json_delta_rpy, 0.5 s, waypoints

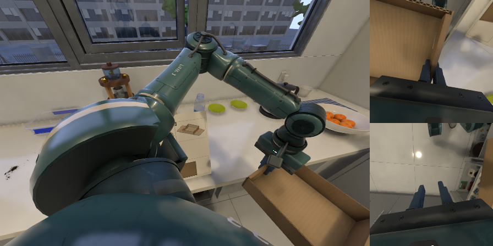R 378 -228 206, 1 0 -100, 0 100 0, 34. L 407 128 185, 0 1 -100, 1 100 1, 9. Base. Head 60 40. Camera 71 74 562, 38 66 -64, 87 -50 0

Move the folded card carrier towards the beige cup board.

{"right": {"position": {"x": 0.2, "y": 0.2, "z": 0.0}, "rotation": {"roll": -0.1, "pitch": 0.1, "yaw": 0.0}}, "left": {"position": {"x": 0.2, "y": 0.1, "z": 0.1}, "rotation": {"roll": -0.2, "pitch": 0.0, "yaw": 0.0}, "grip": 0.00}, "base": {"forward": -36.3, "left": 45.8, "turn_left": -6.3}}
